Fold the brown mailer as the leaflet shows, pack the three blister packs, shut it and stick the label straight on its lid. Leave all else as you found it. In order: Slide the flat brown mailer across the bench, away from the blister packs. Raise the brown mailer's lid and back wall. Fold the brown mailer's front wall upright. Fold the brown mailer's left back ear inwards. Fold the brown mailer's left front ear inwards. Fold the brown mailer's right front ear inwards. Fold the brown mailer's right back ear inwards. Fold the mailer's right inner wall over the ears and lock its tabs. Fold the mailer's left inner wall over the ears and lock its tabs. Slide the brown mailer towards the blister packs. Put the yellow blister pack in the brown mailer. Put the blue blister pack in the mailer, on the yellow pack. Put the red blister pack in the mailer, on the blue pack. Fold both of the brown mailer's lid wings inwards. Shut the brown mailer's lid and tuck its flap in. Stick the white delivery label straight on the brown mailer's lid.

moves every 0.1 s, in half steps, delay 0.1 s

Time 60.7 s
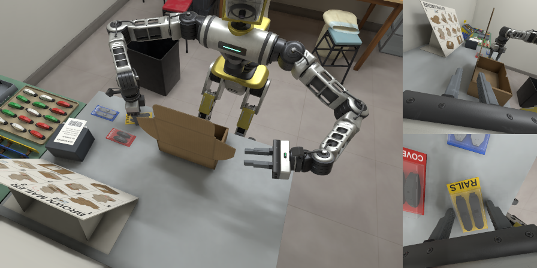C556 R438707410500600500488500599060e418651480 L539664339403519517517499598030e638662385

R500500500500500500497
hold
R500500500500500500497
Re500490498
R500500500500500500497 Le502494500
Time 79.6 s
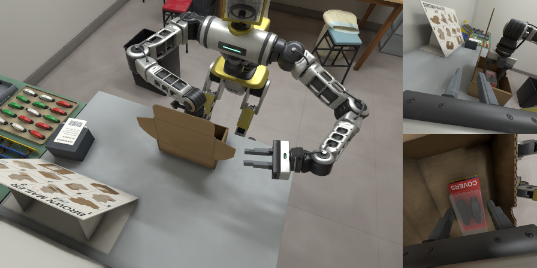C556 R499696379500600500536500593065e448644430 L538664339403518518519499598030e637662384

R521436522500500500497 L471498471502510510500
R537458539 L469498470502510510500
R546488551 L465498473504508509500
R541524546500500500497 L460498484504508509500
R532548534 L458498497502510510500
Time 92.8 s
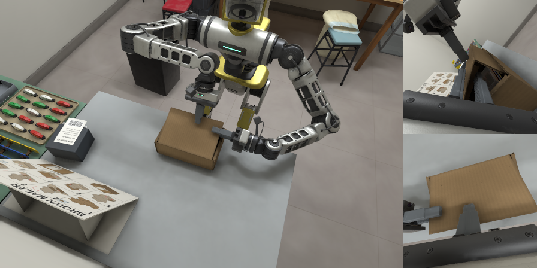C556 R502676382485590460406500535000e445628435 L516680376406499535511594531018e629688392

L572500474
R500504502 L570498473501500496500
R503514505 L550484477506492472500
R504526509 L526470478509484447482
R504530509 L505470474511482436500
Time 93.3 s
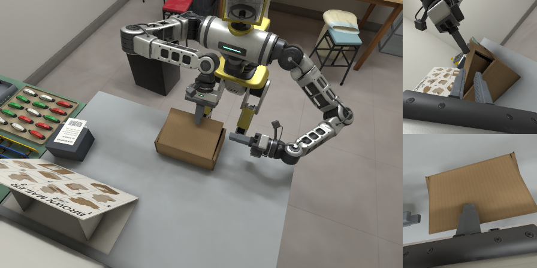C556 R502677382485590460407500536000e445629435 L532678369406507533519592533018e641679394

R504530507 L489480468513480436500
R503528505 L476490466515478435500
R503524505 L466498468513478436500
R501522504 L463504469513478436500
R500520500 L463504471513476436500
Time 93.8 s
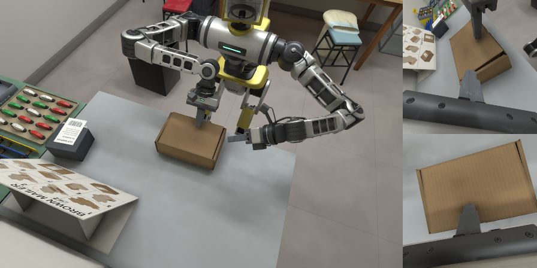C556 R503685384485590460407500536000e445632434 L528674361422560520561563549000e632663381

R500518500 L468504476511478436500
R500514500 L476502483510480441500
L488500490506486462500
hold
hold
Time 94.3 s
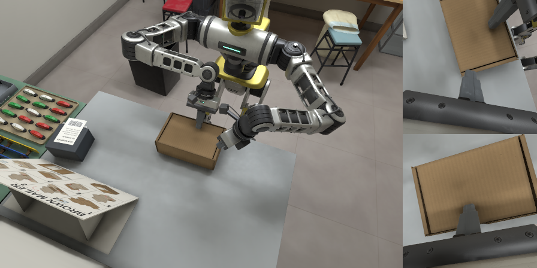C556 R503688384485590459407500536000e445634434 L520674356460590515573521565000e606651368

R482470502
R460434505 L494502501
R422434509 L473502508
R386460515 L450506515
R362478516497506495500 L429508522
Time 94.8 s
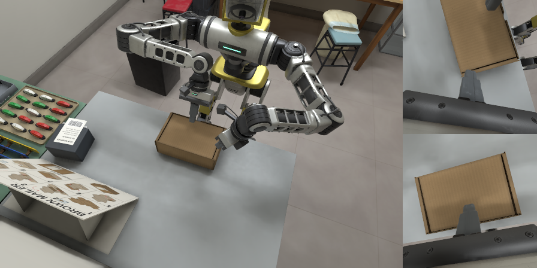C556 R494678385485590460407500535000e438630441 L518675356460590515573521565000e604651368

R356486517489514488500 L418510526500498500500
R353494520478526476500e428536647 L416520527
R349496523470538464536 L424530525500498500500
R348498525467544460500 L445536518
R350504527464546459500 L466538512
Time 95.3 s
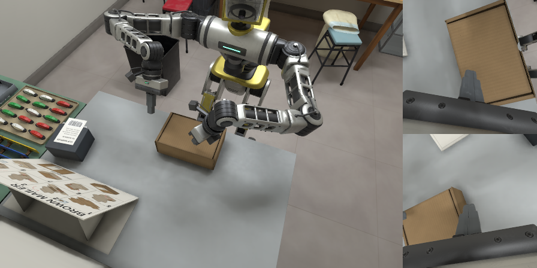C556 R454674391492585448417523550012e419638479 L497680363460591515572521566000e587652367

R351506528464546459500 L485532505
R350510533465544461500 L496524499
R353512532465544461500 L497512486
R359514531464544459500 L492504473500498500500
R372516524464544459500 L485504460
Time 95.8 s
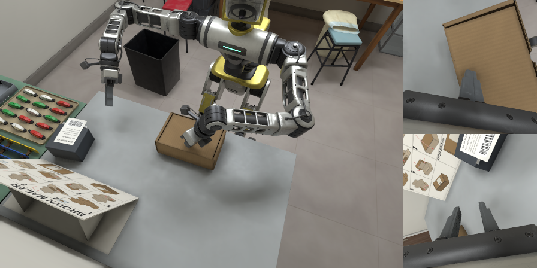C556 R413676400495565424460568562036e421647513 L492687364460590515572521566000e583655368

R388516514467544460500 L483504449
R418520491472536467500 L481504443
R447522473478528476500 L482504447
R476516476489516486500 L484504454
R494506491497504497500 L490500465
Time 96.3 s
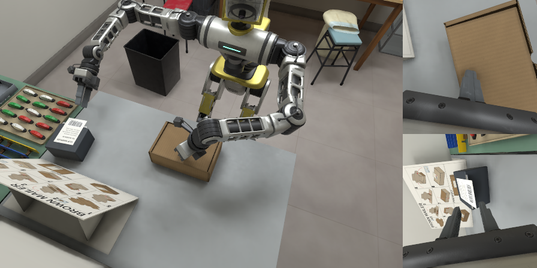C556 R387681402483545412506590544036e422648517 L487687351460590515572520567000e575653369

R500500498 L501476477
L515450484
L539446483
L560458475
L562470474
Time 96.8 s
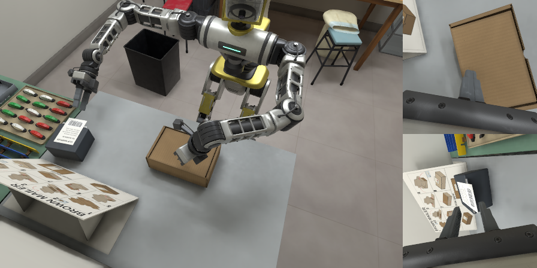C556 R386682401482544412509590543036e422649516 L490679345460591514571521567000e574648369

L553478478
L530488487
L509496496
hold
hold
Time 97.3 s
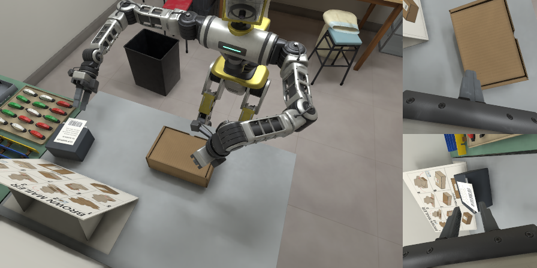C556 R386682401482544412509590543036e422649516 L501674340460591515571521567000e582646367

R497506486
R496512470
R493518460
R491520459
R492518465e490502463
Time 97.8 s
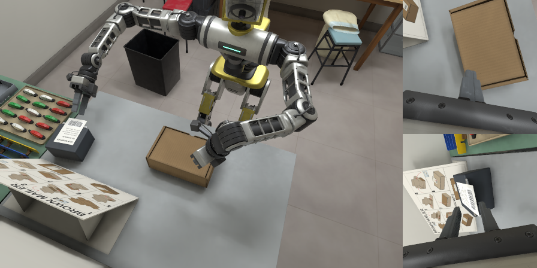C556 R385684395482544412509590543036e420650511 L501674340460591514571521567000e582646367

R494514473e493500469
R497506484e496498482
hold
R500500500
R500502500500500500464
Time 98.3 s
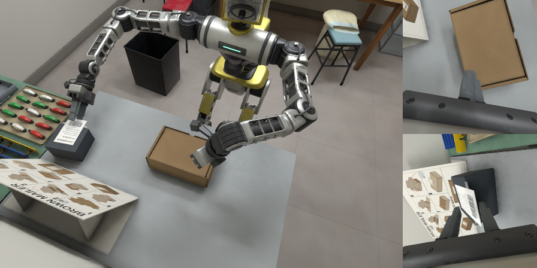C556 R384687389482544412508590543036e419650504 L501674340460591514571521567000e582646367

hold
hold
hold
hold
hold
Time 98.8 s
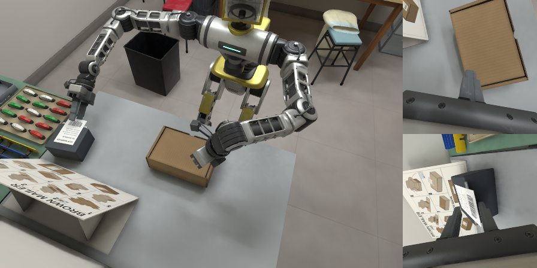C556 R384688389482544412509590543019e419650504 L501674340460591514571521567000e582646367

hold
hold
hold
hold
R500478498504500499500
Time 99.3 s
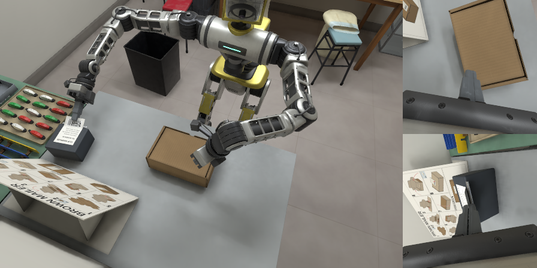C556 R384686390482543412508590542000e419650504 L501674340460591514571521567000e582646367

R502446498506502499500
R505414497508504498500
R516408497509506496500
R548418487509506496500
R585434477512506497500
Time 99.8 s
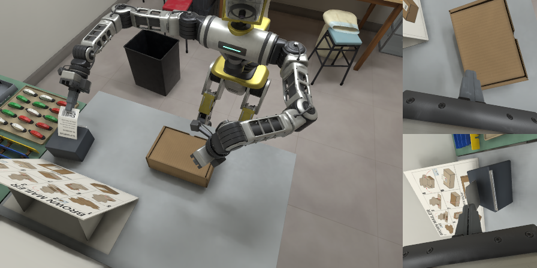C556 R386669388480549415512587548000e419647504 L501674340460591514571521567000e582646367

R612458471512506497500
R628480466510506498500
R634494465510506498500e498476443
R634498467511506495500e501470430
R634498467511506495500
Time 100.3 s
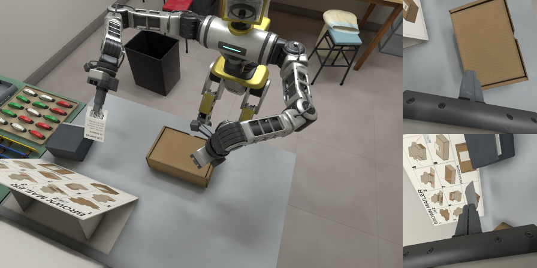C556 R419661379476558422517581556000e418642494 L501674340460591514571521567000e582646367

R634500465511506495500
R634498465509506496500
R634500467509506496500e539464389
R628500468e549464395
R620500470
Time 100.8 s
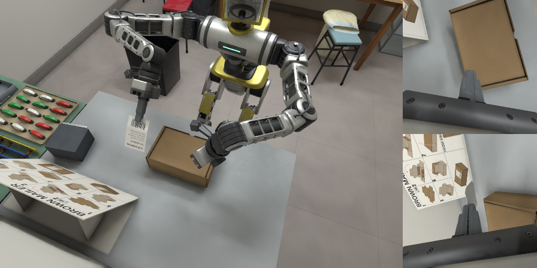C556 R456660369474566430523575562000e423633466 L501674340460591514571521567000e582646367

R609502472
R596502473 L500500500
R580504474
R565506480
R536504488
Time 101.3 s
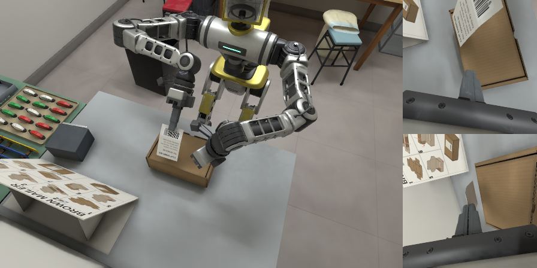C556 R483661361474566430523575562000e437628443 L501674340460591514571521567000e582646367

R511502495
hold
hold
R498514502
R501530506 L496500501
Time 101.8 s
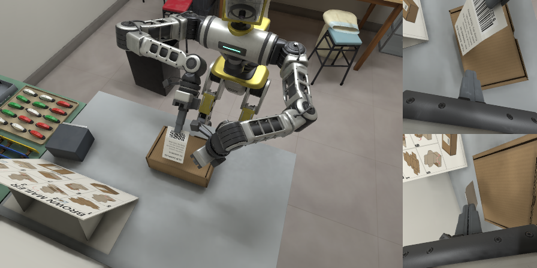C556 R486662360475566429523575562000e440628440 L501674340460591514571521567000e582646367

R502542510 L481504508
R505548513 L461510517
R506552519 L444514523500502500500
R507550523 L434518527
R508546529e496512501 L435524529
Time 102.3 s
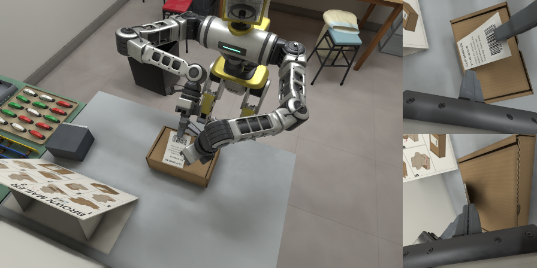C556 R487674364475566430523575562000e439633439 L492676344460591515572521566000e576647369

R508544529 L442532525
R507540521 L464538514
R505534513502500500512 L487540505
R503518505 L500532500
R503506505 L502522500
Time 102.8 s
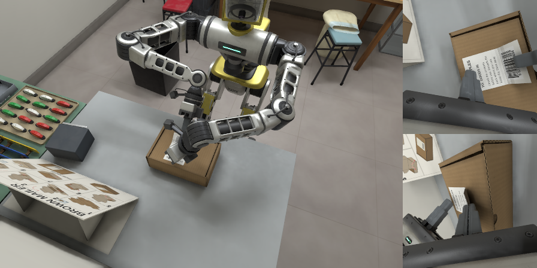C556 R488684369474566429523575562000e438638439 L481685349460591515572521566000e567650371

R508498519 L500512500
R514488534
R519486551
R521492557
R516514544
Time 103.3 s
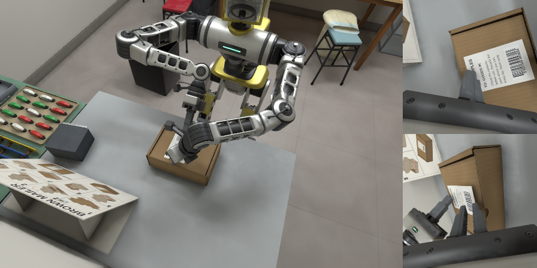C556 R492682377475566429523575562012e438637440 L481686349460590515572521566000e567651371

R510534528 L502508500
R502544508 L506508511
R498540492 L512508528
R498524490 L516510544
L518510553
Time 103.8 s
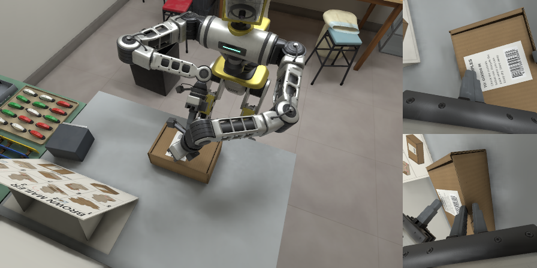C556 R493690381475566429523575562013e438641438 L483686352459590514572522566000e570652370

L519512559
L520512561
L520510563
L518510562
L515510552
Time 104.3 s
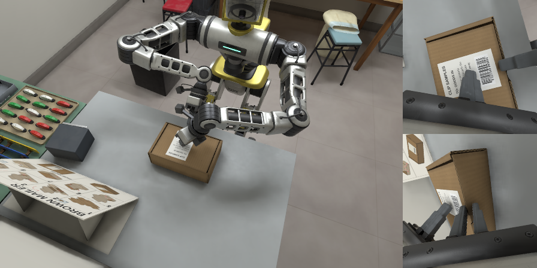C556 R493690381475566429523575562013e438641438 L488687367459590513572522566000e579655368

L513510542
L508508529
hold
hold
hold
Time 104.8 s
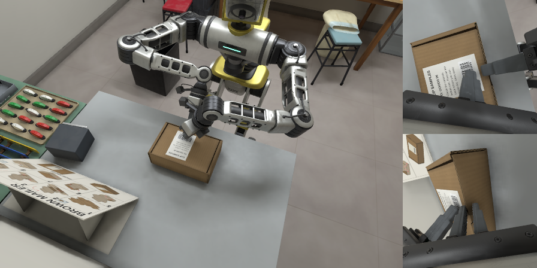C556 R493690381475566429523575562013e438641438 L491687373460590514572522566000e583656368

R480480511516500497500 L503470503
R453452520529500492540 L514434497502502500540
R421436515530500489540 L547420473500502500540
R398438502530500489539 L585434451502500500540
R386442492530500489500 L605448438502500500529
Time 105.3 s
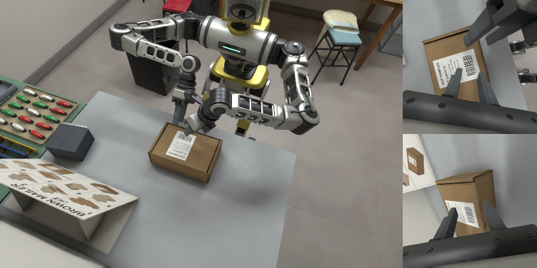C556 R480680385479580443527560575052e431635449 L498674370460590515572521566040e585650367

R383448489530500489500 L607460438
R397456490531500491500 L594468445
R421466493529500492500 L576476455
R456482495517500494500 L543488474
R485496499
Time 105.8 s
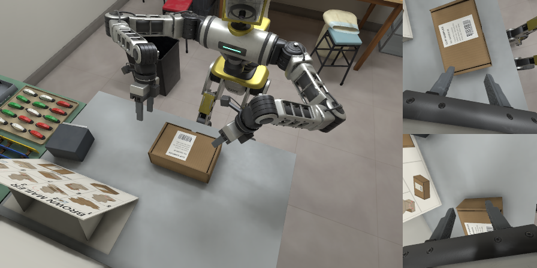C556 R454668383488594467533535588060e425632462 L523665355460590515572521566060e605647368

L500502500
hold
hold
L500500500
hold
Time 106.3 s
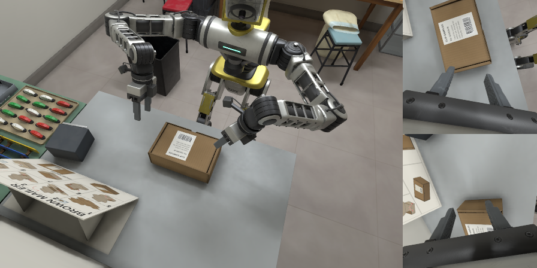C556 R453668383488594467532535588060e425632462 L523665354460590516572520566060e606647368

hold
hold
hold
hold
hold
